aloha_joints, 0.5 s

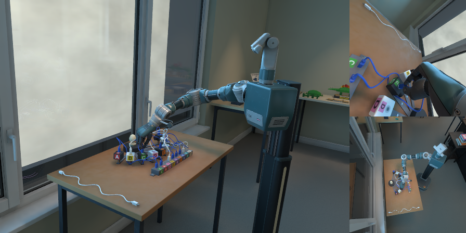R joints 55 62 -68 99 46 -53 24, 591 -282 103, 7 -20 -98, 95 30 1, 0, tips 13 36 124, 17 53 125, 7 43 70, -10 41 62, -22 39 56. Torso joints 732. Base. Camera 1035 1228 714, -37 -89 -26, -93 36 7
[0.962, 1.074, -1.183, 1.733, 0.811, -0.918, 0.420, 0.00, 0.013, 0.036, 0.124, 0.017, 0.053, 0.125, 0.007, 0.043, 0.070, -0.010, 0.041, 0.062, -0.022, 0.039, 0.056, 0.732, 0.000, 0.000, 0.000]

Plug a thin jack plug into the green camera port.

[0.954, 1.070, -1.189, 1.714, 0.815, -0.910, 0.410, 0.00, 0.015, 0.040, 0.123, 0.017, 0.051, 0.125, 0.007, 0.043, 0.070, -0.010, 0.041, 0.062, -0.021, 0.039, 0.057, 0.732, 0.000, 0.000, 0.000]
